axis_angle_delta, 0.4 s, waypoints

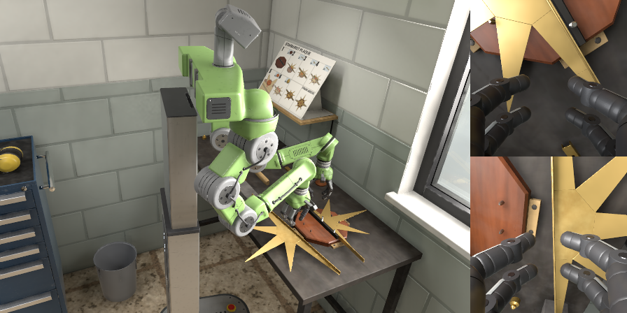R 327 -47 928, 4 17 -98, -91 -40 -11, 24, tips 18 -20 146, 18 20 146, -18 20 146, -18 -20 147. L 514 128 901, 0 1 -100, -91 42 0, 36, tips 18 26 146, 18 -26 146, -18 -26 146, -18 26 146. Base. Camera -239 -1169 1864, 24 84 -48, 97 -24 5

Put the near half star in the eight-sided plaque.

right position: 0.0 0.0 0.0; rotation: -0.31 0.00 -0.95 0.6; gripper: 2.4; thumb: 0.0 0.0 0.0; index: 0.0 0.0 0.0; middle: 0.0 0.0 0.0; ring: 0.0 0.0 0.0
left position: 2.8 10.8 -1.7; rotation: 0.00 -0.01 1.00 31.2; gripper: 3.6; thumb: 0.0 0.0 0.0; index: 0.0 -0.1 0.0; middle: 0.0 -0.1 0.0; ring: 0.0 0.0 0.0
base: 0.0 0.0 -0.1
